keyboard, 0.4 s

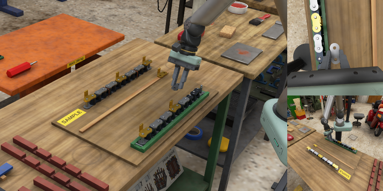R 189 793 1408, -18 95 -26, -83 -1 56, 20. Camera 887, 4 52 85, 100 -8 0

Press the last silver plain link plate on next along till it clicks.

> d53 f13 s1 x20
